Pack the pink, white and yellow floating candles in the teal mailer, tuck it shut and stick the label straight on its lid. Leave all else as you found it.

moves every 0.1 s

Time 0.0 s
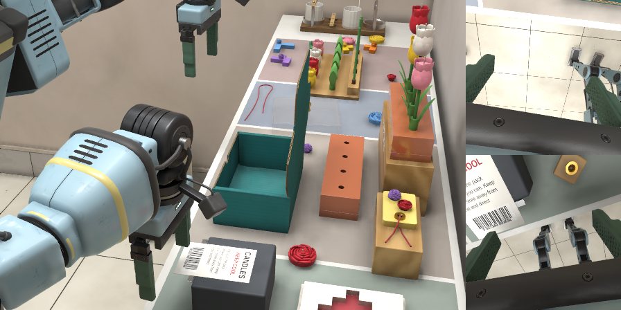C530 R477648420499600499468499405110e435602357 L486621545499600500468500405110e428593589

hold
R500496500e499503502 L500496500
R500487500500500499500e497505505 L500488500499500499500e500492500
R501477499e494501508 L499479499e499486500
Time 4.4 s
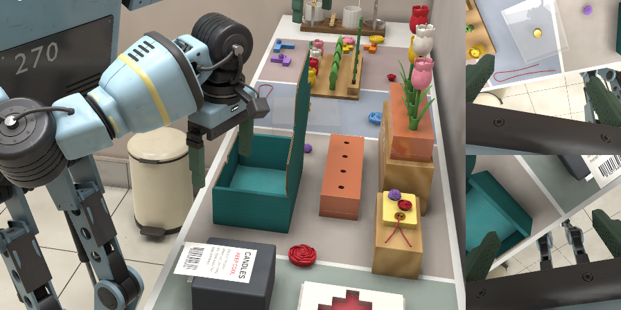C530 R497633466499600500439499420110e432602431 L546606581499600500439499421110e503573642

B499517491
B499514493
B500510494
B500507496
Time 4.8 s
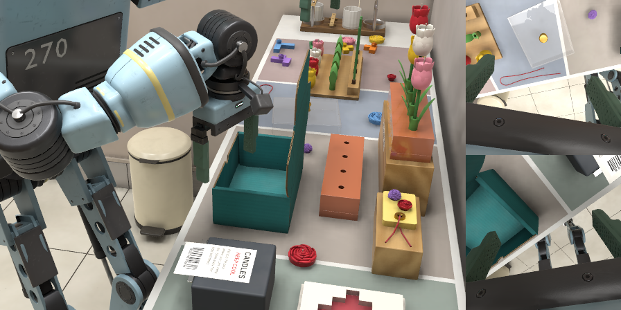C530 R499633468500600500438499422110e433602435 L550606583499600500437499422110e509573644

R499500499
hold
hold
hold
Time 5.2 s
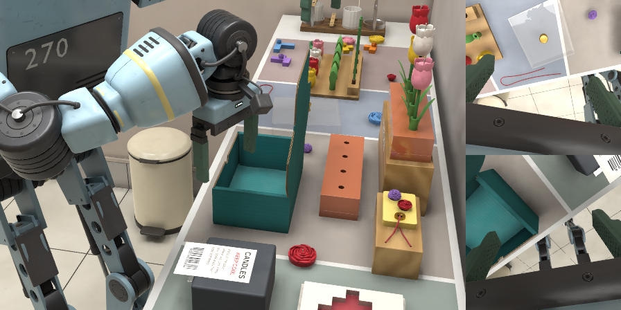C530 R499633468500600500438500422110e433602436 L550606583499600500437500422110e509573645

hold
R500500499 L501501500
R496500494e495495492 L501506501499499498500
R492500486499500499492e489489483 L502513502498497496491
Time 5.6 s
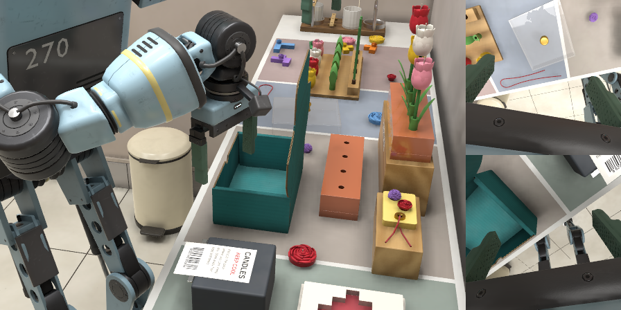C530 R498633467500600499438499422110e433601435 L551608583501600499438500422110e509574645

R485500473e479483472 L503525503495495493500
R479499463499500498489e470477464 L506535505493493490488
R475499457499500498500e463475463 L507542506492492487500
R474500454499500498494e461483468 L508544507492491486492
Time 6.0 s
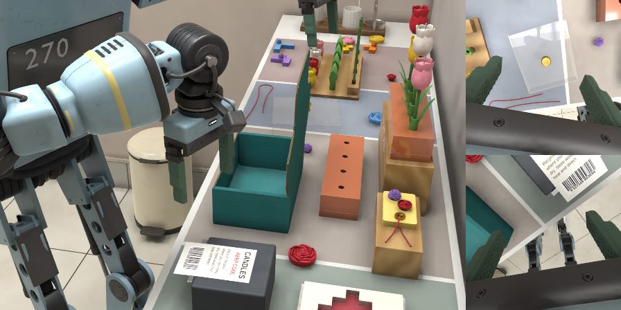C530 R489633450502600498438500422091e421592421 L553624585517598490446501416087e502592650

R474500453498500498500 L508544507492491486500
R473501454498500498493 L509544507492490487494
R473500454498500498500 L515539508493488489500
R473501454499500499494 L521533509495486491497
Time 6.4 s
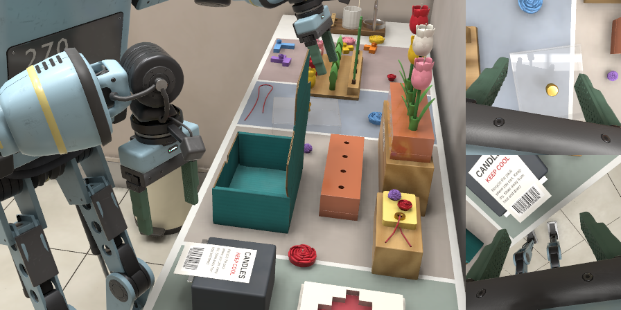C530 R477633430506600495438500422078e403591411 L559642589537592485461500408077e488610652

R474501454499500499500 L528523509497484495500
R474500453498500498494e462495489 L533514509498483500497
R474500453498500498500e463493490 L536507508499483502500
R473500454498500498494 L536504508500482503500
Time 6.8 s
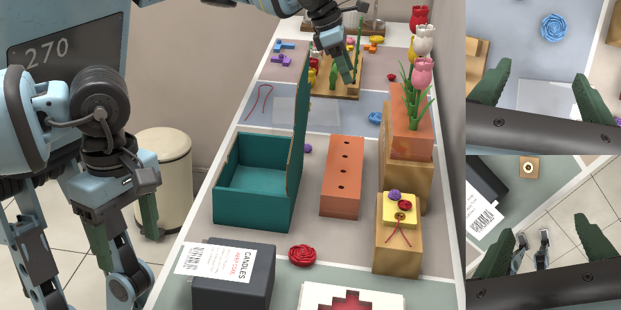C530 R466633410508599493438500422066e387589406 L573648593540591493486498401074e493610649

R474501456498500499500 L535504507500482504500e532473489
R477499459498500498500 L535502506500483504496
R483501471 L531502507500485503500
R489502483 L527503507500487503500
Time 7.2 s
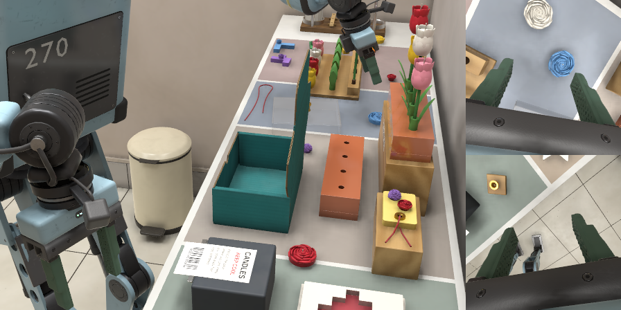C530 R457634395511599492438500422066e375588404 L587649597536593503511499401070e506600644

R494500490 L527502507500487502500e517518475
L532502506500485502500e519527466
R500500499 L534506505500484503496
L533514506500486503500
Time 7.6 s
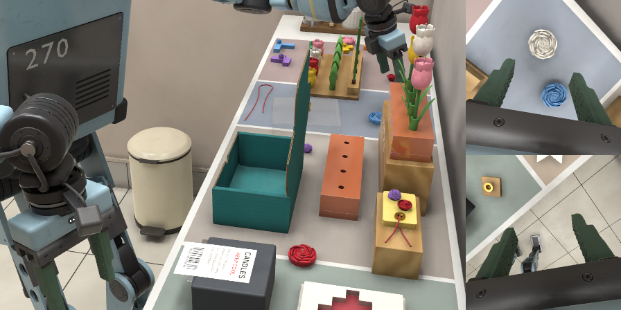C530 R456634393511599492438500422066e374588404 L600651600530595510533499406066e514608631

L528521506500490502500
L517522504500495501500
L509517502
L503509501501500499500
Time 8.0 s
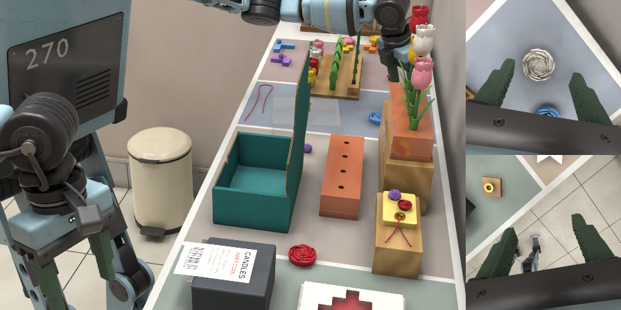C530 R456633393511599492438500422066e374588404 L607659602528595512540500408066e519611620

hold
hold
L500507502
L500514504
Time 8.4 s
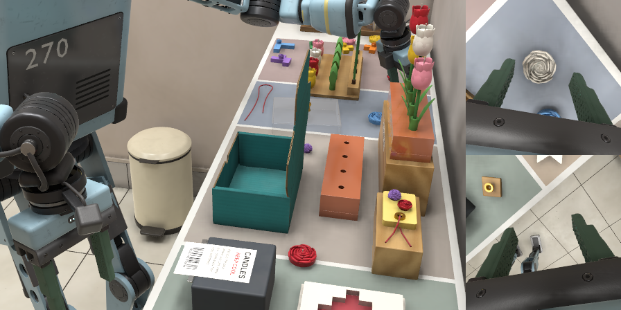C530 R456633393511599492438500422066e374588404 L607661603528595513540500408066e519612620

L500520504
L500522502
L500521500
L500516500
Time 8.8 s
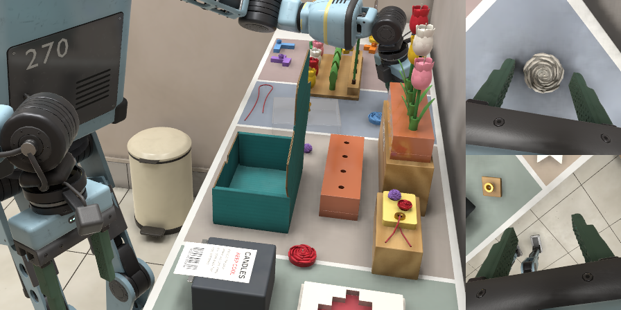C530 R456634393511599492438500422066e374588404 L607670603528595513540500408066e518615619

L500508500
L500503500
hold
L500500500499500500471
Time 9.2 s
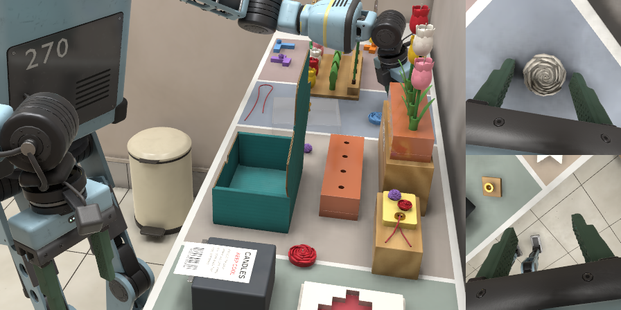C530 R456633393511599492438500422066e374588404 L607672603528595513540500408066e517616618

hold
hold
hold
hold
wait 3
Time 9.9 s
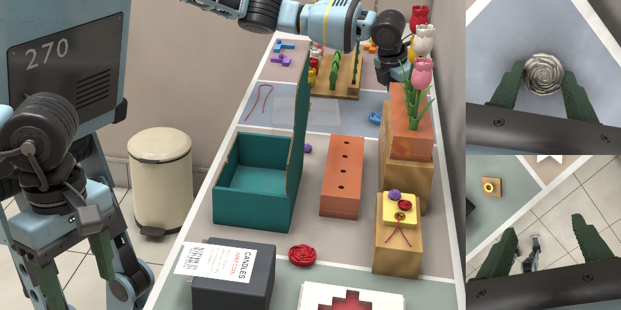C530 R456633393511599492438500422066e374588404 L607672603528595512540500408046e517616618

L498492500
L496483499
L492468498
L488456497
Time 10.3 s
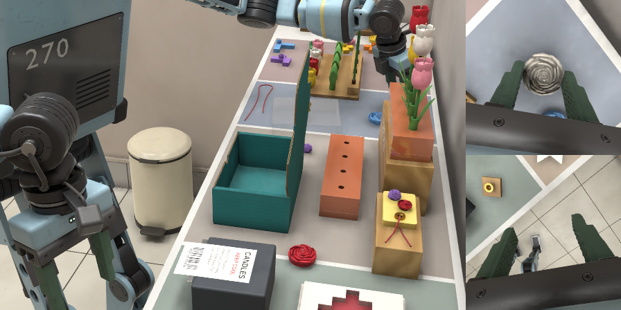C530 R456633393511599492438500422066e374588404 L604661603529595512540499408046e517614622

L479451493500502501500
L469455487500505502500
L458469481500508504500e490484525
L449483476500511505500
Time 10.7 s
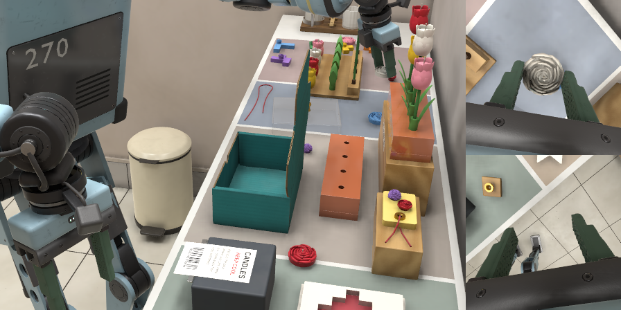C530 R456633393511599492438500422066e374588404 L590645596527596510531501405046e514607632

L445492473500513505500
L444495472499513505500
L444496472499513506500
L444496472499513506500
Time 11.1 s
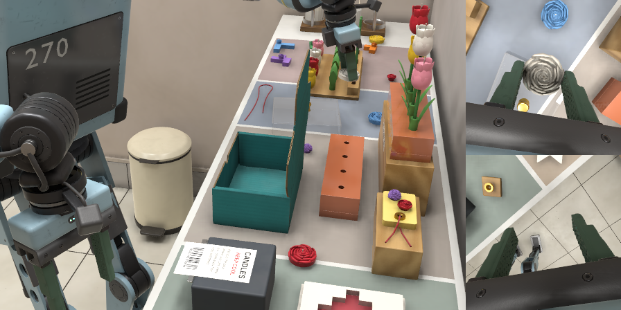C530 R456634394511599492438500422066e374588404 L566642583522598504512502401046e508603640

L444496472499513505500
L445496472499513505500e499490505
L445496471500513505500e504489501
L447496468499513505500e508497493
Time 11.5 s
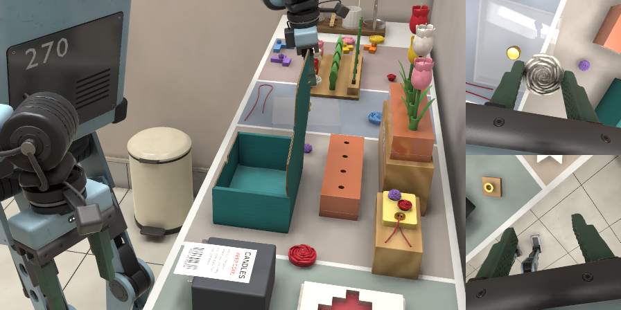C530 R456633394511599492438500422066e374588404 L543641571516599501493502400046e508600642

L453498463499511504500
L461499458499509502500e517524468
L472501453499506499500e520527458
L482502451498504497500e520525451
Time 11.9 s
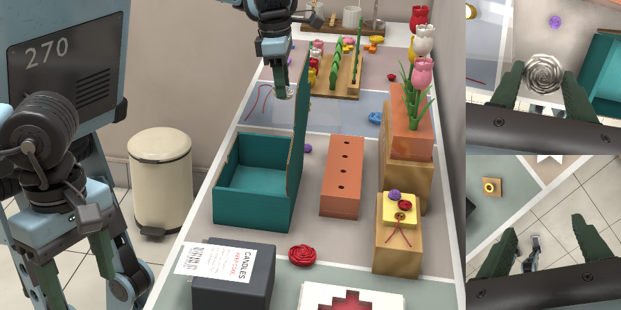C530 R456633394511599491438500422066e374588404 L528641553515599498482501402046e514609629

L488504447498502496500e522517448
L491505443498501495500e524504445
L493505440498500495500e523495443
L493505439498500495500e520489442
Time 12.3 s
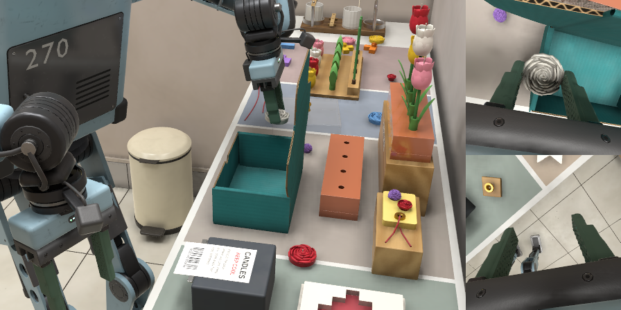C530 R456633393511599492438500422066e374588404 L525643528522597496481500402046e524612605

L493505442498501494500e516484444
L493505445499501494500e512481447
L495505455499500496500e507485456
L497503470499500498500e502493471
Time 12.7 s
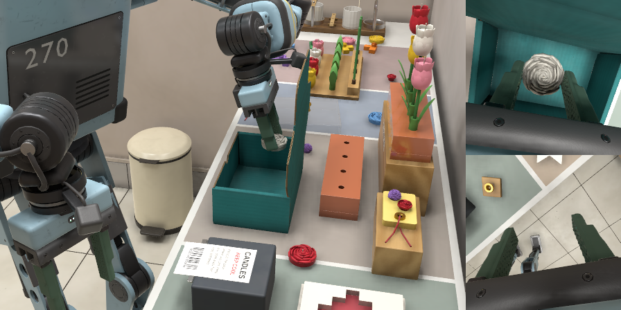C530 R456634393511599492438500422066e374588404 L523645506530595495481501402046e530605582

L498502484499500499500
L499500494
hold
hold
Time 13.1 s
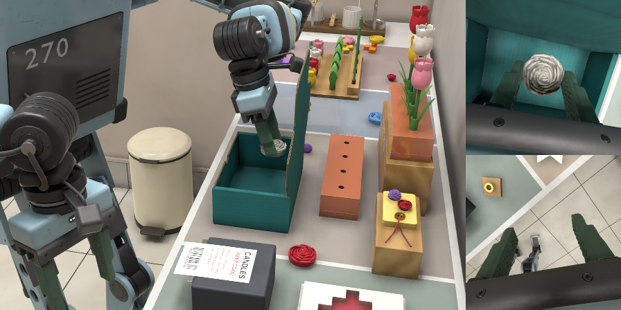C530 R456633394511599492438500422066e374588404 L522646504530595494481500402046e529605578

hold
L500505501
L500512502
L500523503
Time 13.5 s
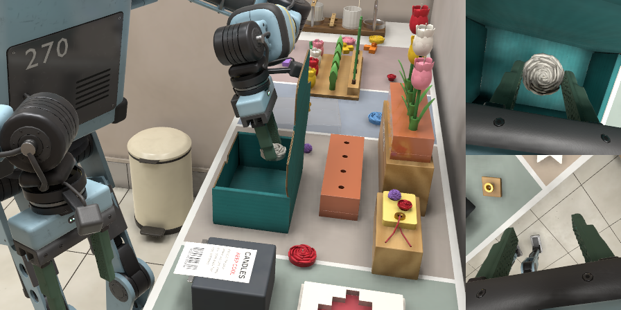C530 R456633393511599492438500422066e374588404 L522649504530595494481500402046e529606579

L500531503500501500500
L500535502
L500535500
L500531499
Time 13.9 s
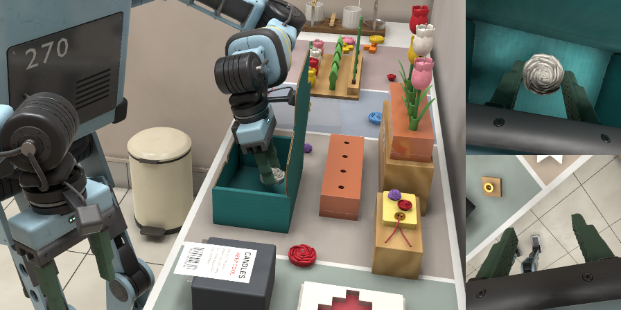C530 R456633394511599492438500422066e374588404 L522664505530595494480501402046e527613582

L500524499e497507502
L500517500
L500512500500500500510
L499507500
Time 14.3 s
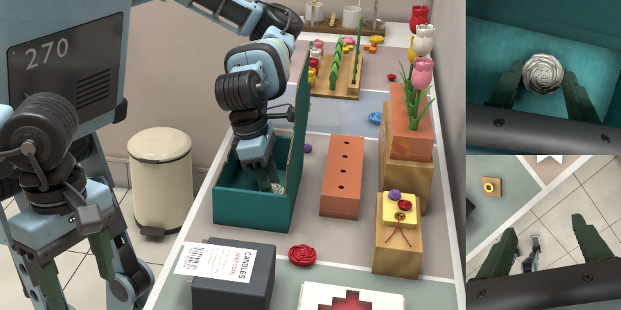C530 R456633394511599492438500422066e374588404 L522671505530595494479501402055e525615582

hold
hold
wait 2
L500493500
L499483500
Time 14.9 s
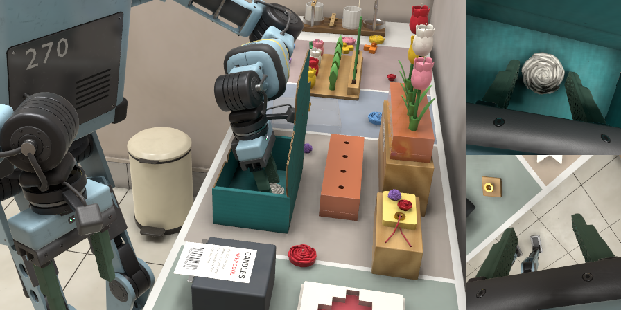C530 R456634393511599492438500422066e374588404 L522670505530595494479501402056e525615582

L498469501
L497459503
L497452508500500501500e509479502
L497452516500500502506e510477508
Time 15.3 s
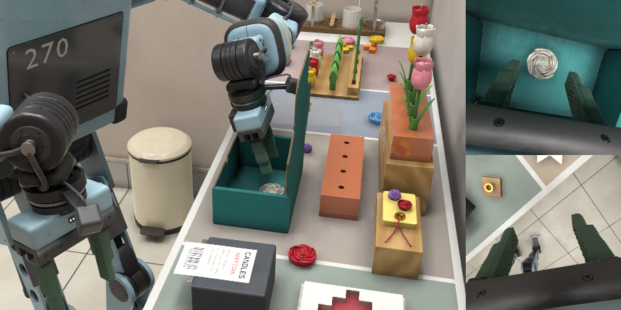C530 R456633393511599492438500422066e374588404 L521654506530595494479500402056e528609582

L499461531501500504500e508479525
L500472545502500506507
L502477550502500507500
L501482547502500507500
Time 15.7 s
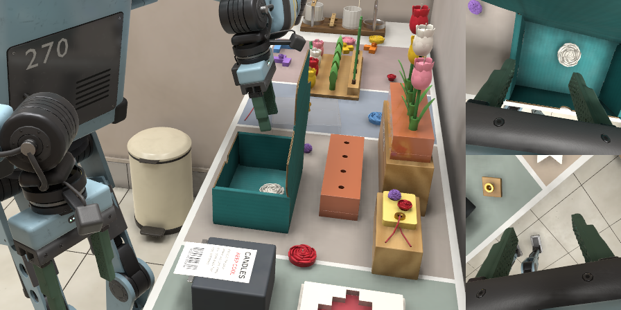C530 R456633394511599492438500422066e374588404 L521639523522597495479500402065e530601597

L501488534502500505500
L501493520502499503500
L500497509
L500499503500500501500
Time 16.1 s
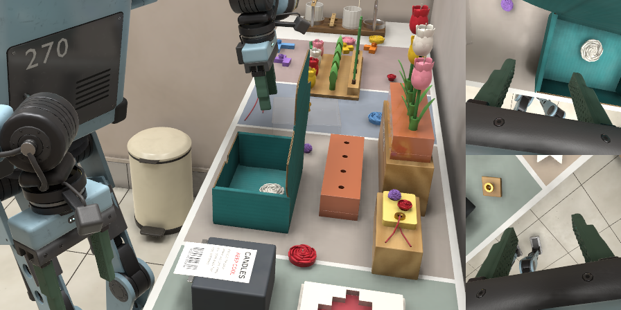C530 R456634393511599492438500422066e374588404 L521635533517598497480500402065e529597608

hold
hold
hold
B499502500
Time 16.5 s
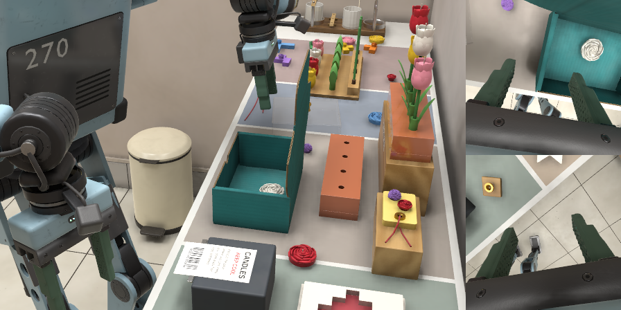C530 R456633393511599492438500422066e374588404 L521635533517599496480500402065e529597608

B497506499
B494511498
B492516498
B489520498
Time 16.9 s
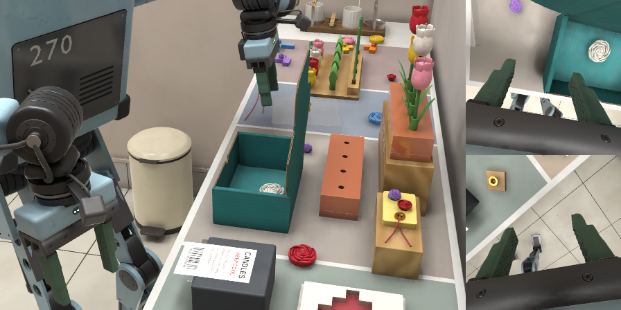C530 R456634399511599492437500422066e374588409 L522635538517599496479500402065e530597612

B487524497
B486527496
B485530496
B483533496
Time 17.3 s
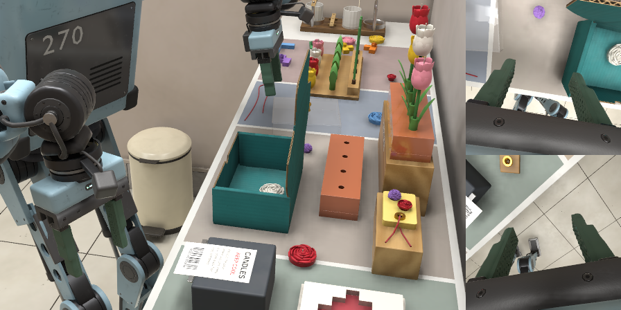C530 R458634412511599492436500423066e375588422 L524635551517599496478500402065e533597624

B482535496
B482537495
B481537495
B481537495
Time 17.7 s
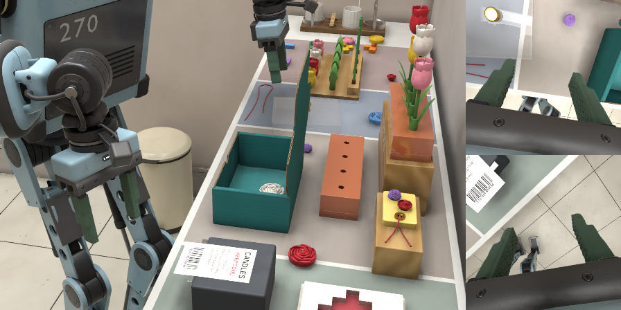C530 R460633429510599491435500424066e377588440 L529635567517599496477500403065e538597639

L500500500 B481537495
B481537495
B482536496
B483533496
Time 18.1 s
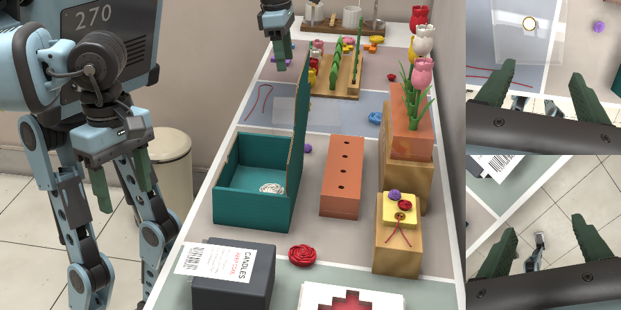C530 R462633446510599491434500425066e380588458 L533635583517599496476500403065e543597655

B484530496
B486528496
B488524497
B490520497
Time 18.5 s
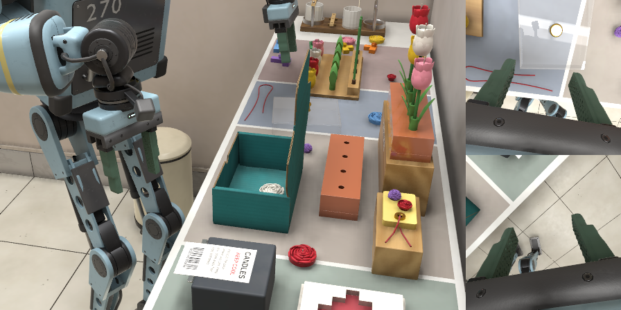C530 R464633458510599491433500425066e382588471 L536635594516599495474500403065e548597667

B491516498
B493512499
B496508499
hold
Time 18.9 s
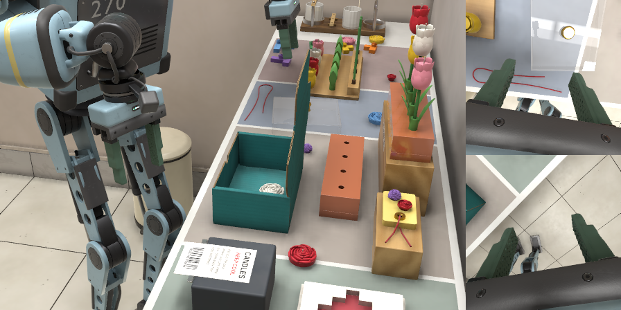C530 R464633463510599491433500426066e383588478 L537635599516599495474500403065e549597672

hold
hold
hold
hold
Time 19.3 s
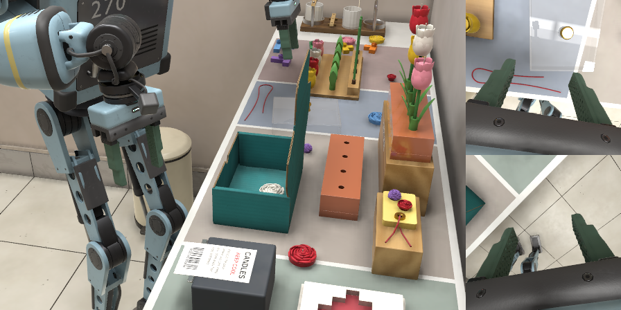C530 R464634462510599491433500426066e383588478 L537635598516599495474500403065e549597672

hold
hold
hold
L504499507500498500500
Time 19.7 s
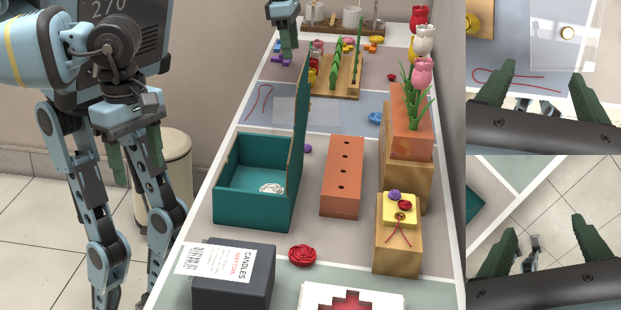C530 R464634462510599491433500426066e383588478 L537635598516599495474500403065e549597672

L511499517500496500500
L520499532500492500500
L527498544500489500500
L532496551500487500500
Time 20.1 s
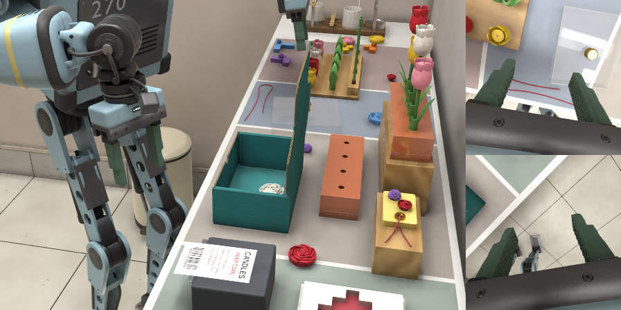C530 R464633462510599491433500426066e383588478 L546634614517599498487500401065e546592687

L533496554500487500500
L532496556501487499500
L531496556501486499500
L529496557501486498500
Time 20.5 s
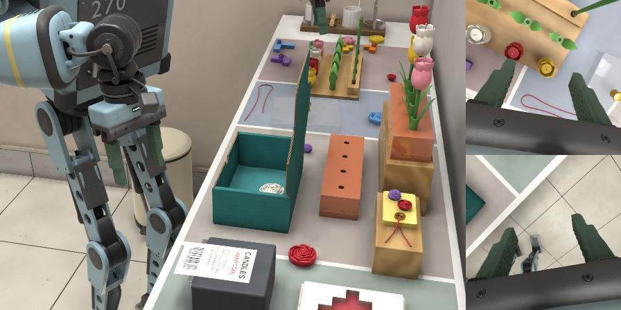C530 R464633462510599491433500426066e383588478 L560632638518598502508500400065e533578709

L528496558501486498500
L526496559501486498500e465473528
L525496560501487497500e466478523
L524495560501487497500
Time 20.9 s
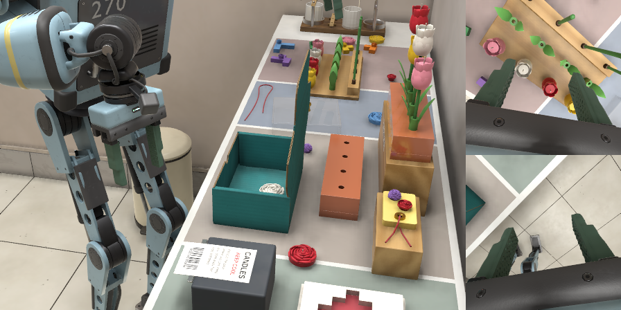C530 R464634462510599491433500426066e383588478 L571630664521597507528501404065e518566722

L524494560501486497500
L524495560501486497500
L525496560502487497500
L526499559502487497500e489496505
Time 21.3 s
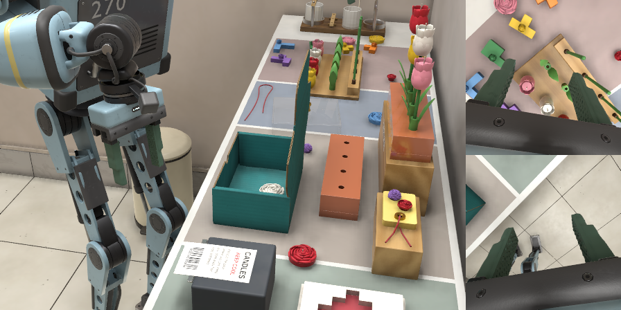C530 R464633462510599491433500426066e383588478 L581628691524596513547501412065e508559726

L527502557501487497500e495501503
L529510549501488497500e505506499
L531520539501491498500
L531528529501493499500
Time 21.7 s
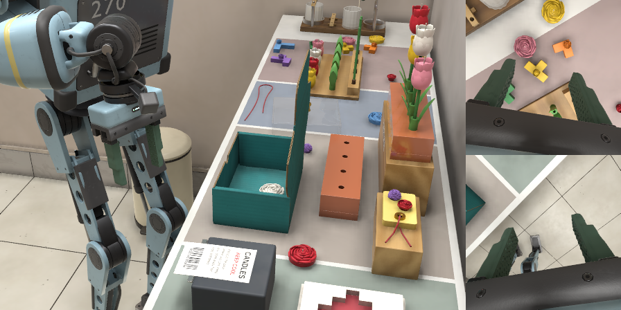C530 R464634462510599491433500426066e383588478 L593634712524595518560500420065e509561726

L531533521501494499500
L531537515500495499500
L531539513500496500500
L531539512500497500500
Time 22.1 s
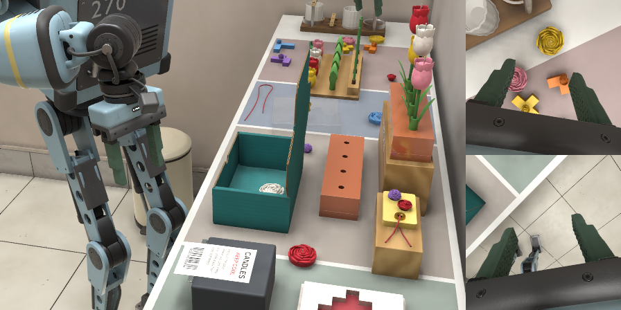C530 R464633462510599491433500426066e383588478 L607649720523595520566500425065e521570720

L530537510500497500500
L523530507500497500500
L515520504
L508510501
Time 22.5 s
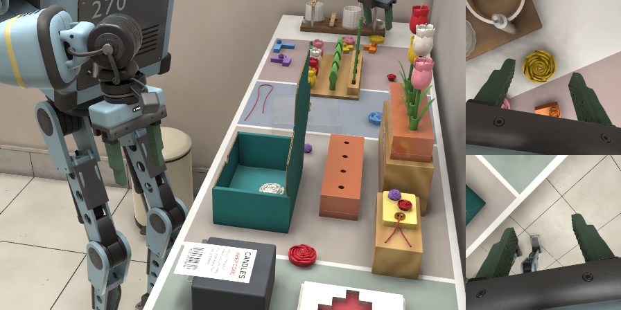C530 R464633462510599491433500426066e383588478 L615660723522595521569500427065e531580712

hold
hold
hold
hold
hold
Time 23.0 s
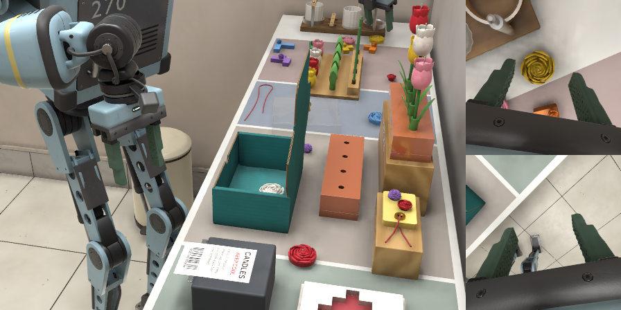C530 R464633462510599491433500426066e383588478 L616660723523595521568500427065e531581711

L499506502
L498513503
L498518502
L499520501
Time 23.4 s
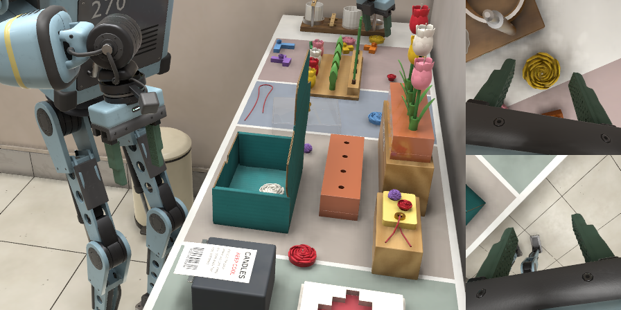C530 R464633462510599491433500426066e383588478 L615666724523595521568500427065e532582710

L499518500
L500514500
L500508501
hold
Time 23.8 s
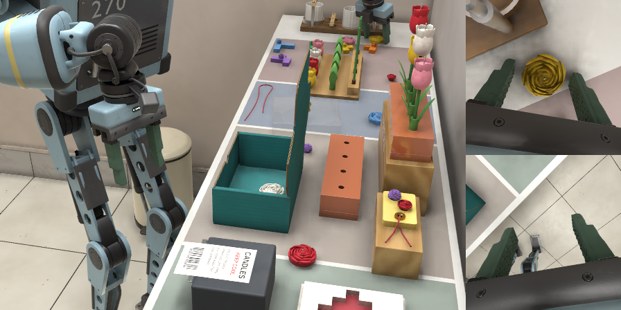C530 R464633462510599491433500426066e383588478 L615671724523595521568500427065e533585708

hold
L500499499500499500472
hold
L500500500500500500500
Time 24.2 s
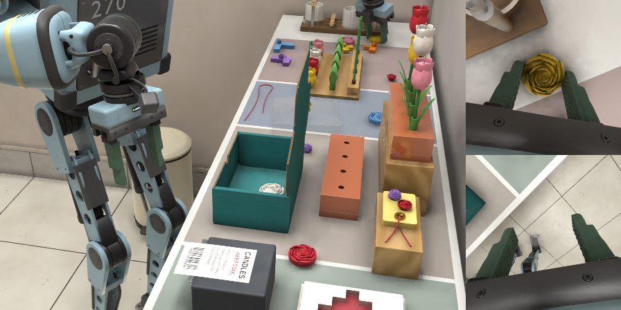C530 R464633462510599491433500426066e383588478 L615671724523595521569500428046e534585708

hold
hold
hold
L499492499
L496481497
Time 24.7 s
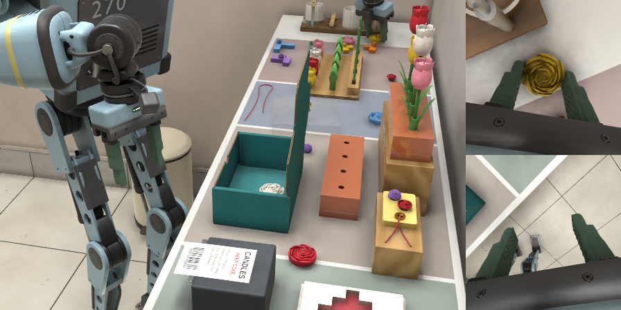C530 R464634462510599491433500426066e383588478 L615669724523595521569500427046e533584709

L491465494500501500500
L485453491500502500500
L476449486500504500500
L468452481499507501500e467470525
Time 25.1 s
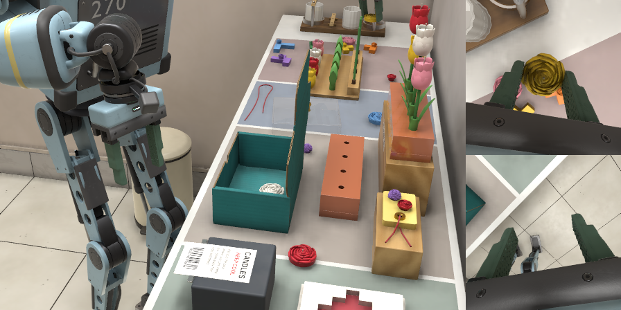C530 R464633462510599491433500426066e383588478 L606649719524595520565500424046e524573718

L463456475499509501500e465474523
L460462470499510502500
L461470462499511502500
L464479453499512503500
